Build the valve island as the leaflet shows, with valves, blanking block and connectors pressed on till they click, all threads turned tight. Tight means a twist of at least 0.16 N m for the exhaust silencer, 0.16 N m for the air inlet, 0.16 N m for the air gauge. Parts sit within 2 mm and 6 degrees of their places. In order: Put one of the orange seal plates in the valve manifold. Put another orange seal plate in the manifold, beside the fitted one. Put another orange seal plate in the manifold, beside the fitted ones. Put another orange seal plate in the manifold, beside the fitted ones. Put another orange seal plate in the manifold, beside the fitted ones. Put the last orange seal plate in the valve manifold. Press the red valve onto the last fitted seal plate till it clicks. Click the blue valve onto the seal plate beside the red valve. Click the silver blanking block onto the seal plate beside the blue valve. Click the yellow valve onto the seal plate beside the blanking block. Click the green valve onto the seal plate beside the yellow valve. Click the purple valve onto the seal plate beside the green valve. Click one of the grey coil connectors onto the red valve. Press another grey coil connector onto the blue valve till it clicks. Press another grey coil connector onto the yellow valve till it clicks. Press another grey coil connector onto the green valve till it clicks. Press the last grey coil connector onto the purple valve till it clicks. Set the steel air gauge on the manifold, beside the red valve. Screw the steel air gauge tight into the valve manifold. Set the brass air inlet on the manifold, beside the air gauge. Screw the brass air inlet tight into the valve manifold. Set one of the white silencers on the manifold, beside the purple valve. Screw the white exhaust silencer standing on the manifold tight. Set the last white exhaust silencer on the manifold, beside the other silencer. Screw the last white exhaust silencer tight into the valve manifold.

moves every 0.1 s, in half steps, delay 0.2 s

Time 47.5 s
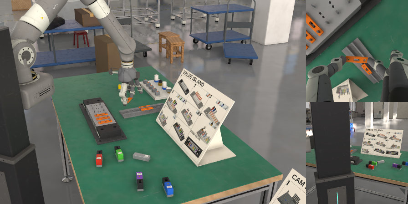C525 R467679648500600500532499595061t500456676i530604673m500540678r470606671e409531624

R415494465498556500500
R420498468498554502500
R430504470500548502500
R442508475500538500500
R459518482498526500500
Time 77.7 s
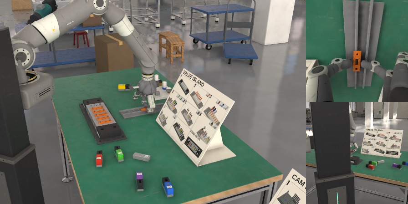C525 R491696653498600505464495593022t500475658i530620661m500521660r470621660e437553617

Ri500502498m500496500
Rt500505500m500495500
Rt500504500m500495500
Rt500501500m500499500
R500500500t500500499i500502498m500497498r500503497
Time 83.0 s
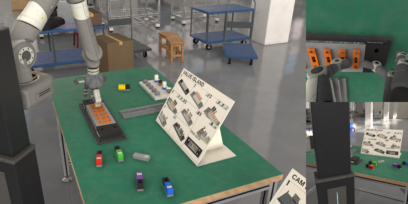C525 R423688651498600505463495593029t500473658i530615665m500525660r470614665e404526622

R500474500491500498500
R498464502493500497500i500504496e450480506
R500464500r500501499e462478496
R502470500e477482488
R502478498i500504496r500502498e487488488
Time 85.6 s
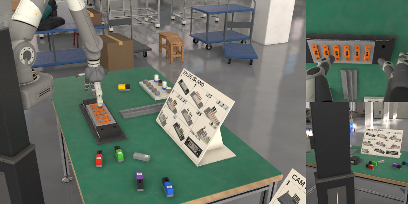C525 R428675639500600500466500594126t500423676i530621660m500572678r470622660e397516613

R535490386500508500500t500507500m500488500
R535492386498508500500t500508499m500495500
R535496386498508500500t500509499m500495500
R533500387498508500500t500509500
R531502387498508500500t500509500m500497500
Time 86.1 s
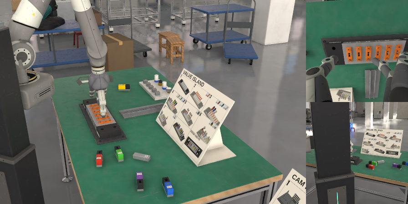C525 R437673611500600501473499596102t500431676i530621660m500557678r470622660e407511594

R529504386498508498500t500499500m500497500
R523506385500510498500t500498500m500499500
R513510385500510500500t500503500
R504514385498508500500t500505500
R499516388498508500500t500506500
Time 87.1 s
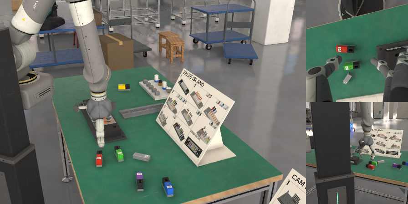C525 R445677546500600500488500599084t500443676i530620661m500550678r470621660e419513554

R496524480i500503497r500504496
R499520494i500503497r500502498
R500510500i500503497
R500502502i500506494
hold
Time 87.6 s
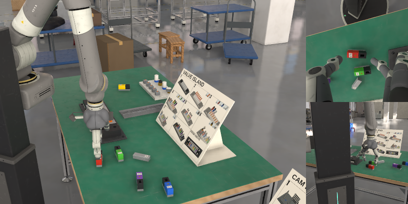C525 R444683537500600500491500600084t500445676i530618663m500552678r470624657e423517546

hold
R500500500
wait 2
R500514498
R500526498
R500534500
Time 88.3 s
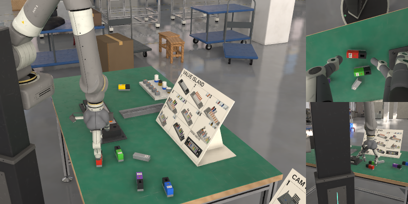C525 R444683537500600500491500600084t500445676i530619662m500552678r470625657e423518546

R500534500t500504500m500496500
R498530500t500512500m500488500
R498522500m500488500
Rt500512500m500490500
R500502500t500507499i500505496m500488498r500498502
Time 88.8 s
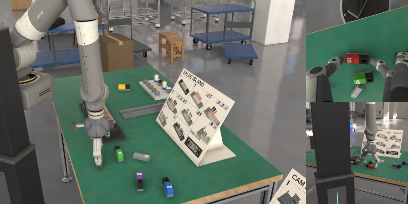C525 R444692537500600500491500600071t500451676i530619662m500545678r470625657e430525542

Rt500519496i500502499m500470492r500493506
Rt500530492i500497502m500453483r500493506
Rt500531491i500492506m500452482r500492506
Rt500533490i500492506m500450481r500492506
R500496502i500492506r500492506
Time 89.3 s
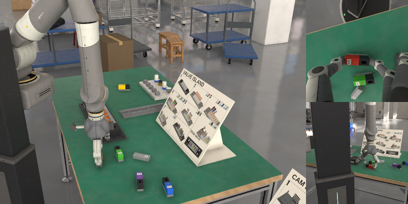C525 R444693537500600500491500600063t500455676i530619662m500542678r470620661e431526542

R501482504t500532491i500492505r500492505
R502466512500504500500i500492505m500451482r500492505
R507458533500512500500i500493504r500492505
R510458557500518500500t500531491i500493504r500492505
R513462579500524500500m500452482r500492504
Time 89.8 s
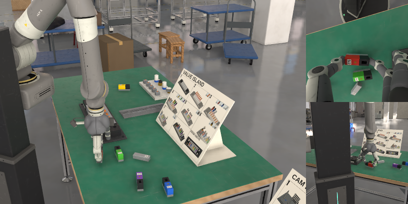C525 R444688539500600500494500600063t500456676i530606671m500542678r470607670e429523544

R510464594500530500500
R505468603500532502500i500497501r500496502e473476587
R500472608500534502500m500451482r500496501e471480576
R494476609500534500500i500497501r500497501e469484566
R488480609500534500500i500496501e469486558
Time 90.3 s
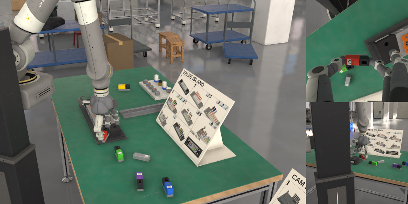C525 R447678564500600500521500598063t500456676i530599675m500542678r470597675e422514566

R482484608500534500500e472490551
R479488606500532500500e474494550
R473492604502532502500e471498557
R468494603502534500500e466500562
R467496605502534500500e463502565
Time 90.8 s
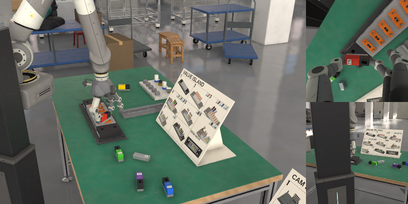C525 R442673593500600499551501586063t500456676i530594676m500542678r470595676e413511583

R465496605502534500500e461506565
R465496605500534500500
R465496605500534500500
R465498604502534500500
R466498599502532502500
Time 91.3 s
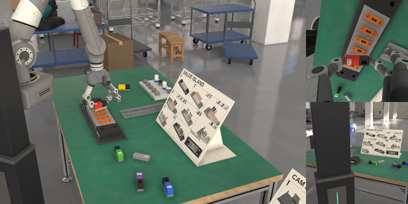C525 R434673620500600499574500567063t500456676i530594676m500542678r470595676e402512603

R469500586502528502500
R477502574502524500500
R483510555502516500500
R489520537502512500500
R496524519
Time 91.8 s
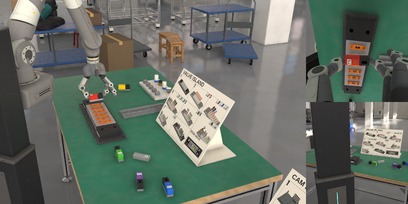C525 R424673647500600500591500541063t500456676i530594676m500542678r470595676e390516617

R499524506500502500500
R500516500
hold
R500500498
hold
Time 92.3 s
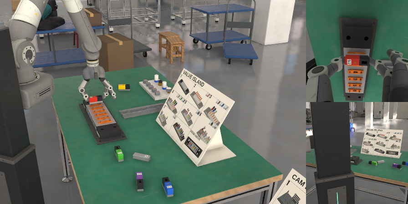C525 R423678651500600500593500537063t500456676i530594676m500542678r470595676e391520623

hold
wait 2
R498500500
R496502501
R498504500
R500504500500502500500
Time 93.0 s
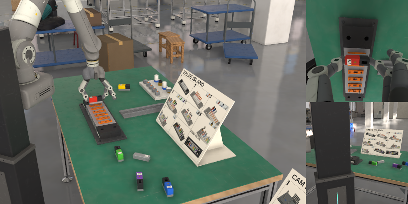C525 R423679651500600500593500537063t500456676i530594676m500542678r470595676e391520623

R500508500
R500510500
R500506500
hold
hold
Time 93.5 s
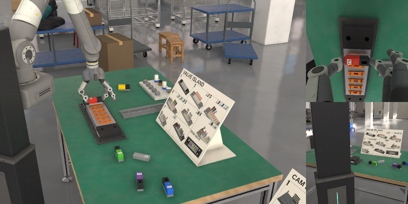C525 R423680651500600500593500536063t500456676i530594676m500542678r470595676e392521624

R500506500
R500510500
R500514500
R500518498
R502522498
R500526498
R500520500t500517497m500473494
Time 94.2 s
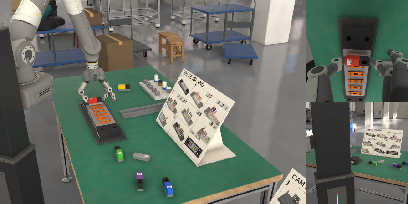C525 R423681651500600500593500536063t500456675i530594676m500542677r470595676e392522625

R500512500t500501500m500500501
R500506500t500499500m500502501
R500502500t500498500m500503500
R500496500t500497500m500503500
R500494498t500494500i500509496m500506500r500509496
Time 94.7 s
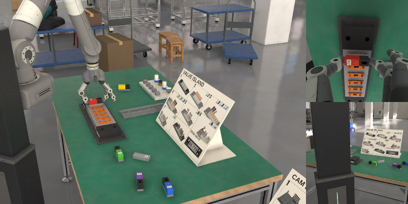C525 R423683651500600500593500536067t500454675i530594676m500544678r470595676e393523625

Rt500494501i500519490m500505500r500519490
R500500500r500520488
Rt500498501i500516489r500516489
Ri500513490r500512490
Ri500510492r500509493
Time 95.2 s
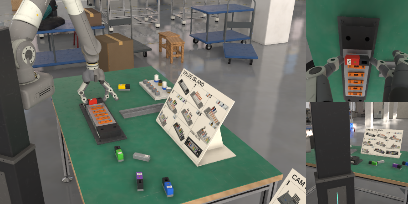C525 R423682651500600500593500536079t500448676i530609668m500550678r470611668e393522625

R500496500i500506495
R500478500i500504497r500503498
R502462498t500498500m500503500
R507464486500496500500
R517476472498492500500m500502500
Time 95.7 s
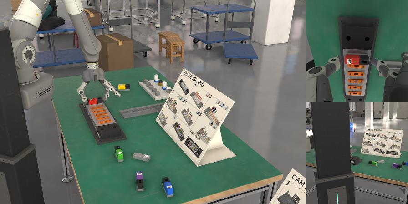C525 R423681651500600500593500536080t500447676i530622658m500550678r470624657e391521624

R531486451498488500500
R541494430500482500500
R549500414500478500500
R555504403500476500500
R558504398500474500500
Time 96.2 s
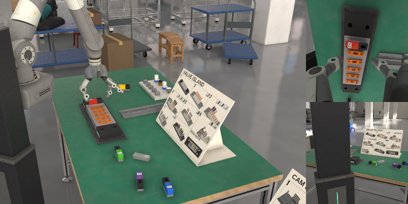C525 R429674640500600500589500546083t500446676i530625657m500552678r470625657e394516615

R556504398500474500500
R556504398498474500500
R556504398498474500500
R556504398500474500500
R556502398500476500500
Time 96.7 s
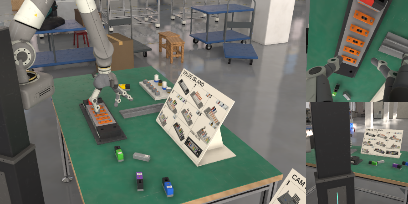C525 R443675615500600500577500564083t500445676i530625657m500552678r470625657e410514598

R558502398500476500500
R556504398500474500500
R556504398498474500500
R556504398498474498500
R557504400500476498500
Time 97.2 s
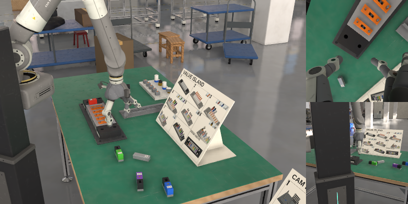C525 R460676584500600500556500583083t500445676i530625657m500552678r470625657e423516578

R556502398500476500500
R556504396500474500500
R558504398500474498500
R557504400500474498500
R556504398500474500500
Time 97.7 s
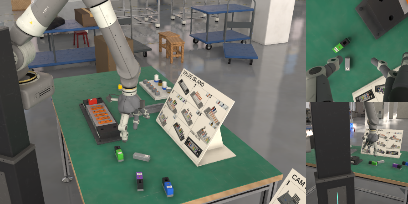C525 R475677559499600500535500594083t500445676i530625657m500552678r470625657e430521557

R556506398500476500500
R556506398500476498500
R557504400500474498500
R557502400500474498500
R555502401500476498500
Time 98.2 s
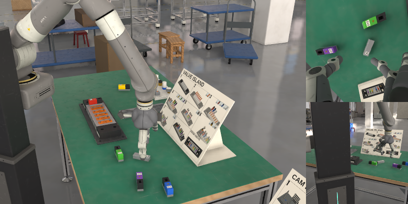C525 R492678527500600500508500600083t500445676i530625657m500552678r470625657e434530538

R552500405498476498500
R546498419498478498500
R539500433500484498500
R530508447500488498500
R520514461500490498500
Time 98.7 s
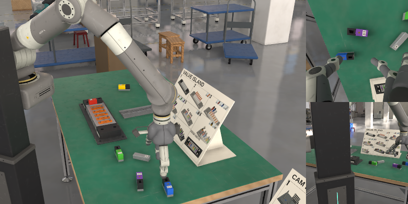C525 R507678501500600500484500599083t500445676i530625657m500552678r470625657e438543523

R510520481
R503520495
R500512500
hold
hold
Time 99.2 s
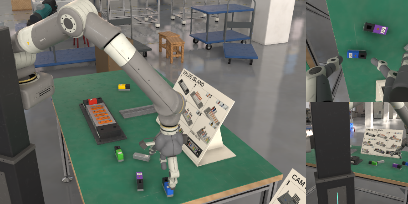C525 R512682492500600500477500597083t500445676i530625657m500552678r470625657e440551518

hold
hold
R500512500498500502500
R500526502498498502500
R502536502
R502536500t500504500m500496500
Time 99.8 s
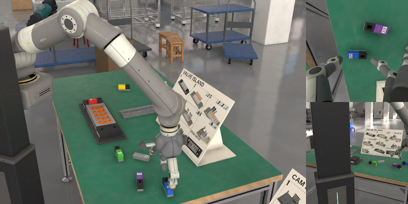C525 R512684492500600500477500597083t500445676i530625657m500552678r470625657e440552518

R498530500t500512500m500488500
R500520500m500488500
R500512500t500511500m500489500
Rt500507498i500498502m500488498r500499501
Rt500519496i500493506m500470493r500496504
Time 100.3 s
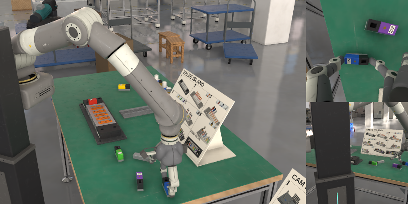C525 R512692492499600499476500597067t500453676i530625657m500544678r470625657e443558517

Rt500530492i500493506m500454484r500492507
Rt500531491i500492506m500454483r500491507
Rt500534491i500492506m500451482r500492506
R498496502i500492506r500492506
R497482505500502500500i500492505r500492505
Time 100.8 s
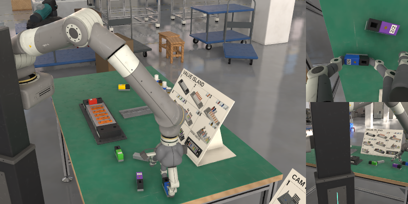C525 R512693492499600499476500597063t500455676i530618663m500541677r470618663e443558517

R494468511500504500500i500492505r500492505
R484462530500508500500i500492505r500494504
R470464551500514500500i500492505r500493504
R458466572500520500500i500493504r500495503
R451468588500524500500
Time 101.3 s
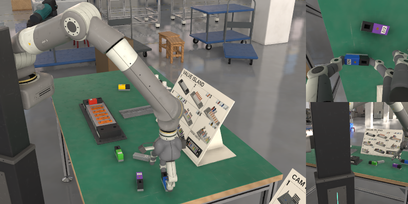C525 R511688494500600500479500598063t500455676i530606670m500542678r470606671e441552519

R446470595500526502500r500498501
R445474597500526502500
R443480600500526502500i500498501
R443482600500526502500
R443484600500526502500
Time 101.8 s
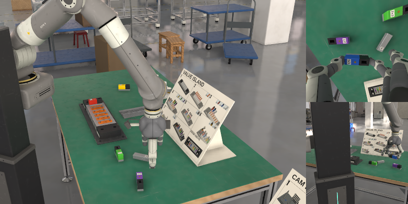C525 R498680517500600499500501600063t500455676i530599675m500542678r470601674e436534534

R443486600502528502500r500499500
R443488598502528502500
R443488598500526502500i500499500r500498501
R444490602500526502500r500497501
R444490602500526500500
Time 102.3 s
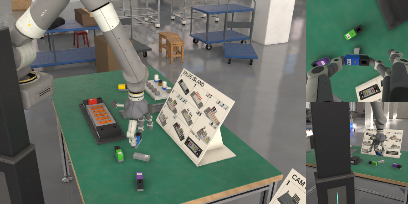C525 R481675547500600500529500596063t500455676i530597676m500542678r470599675e430522552

R443492600500526500500i500498500
R443492598500526502500r500498501
R443494600500526502500
R443494600500526502500
R441496600500526502500
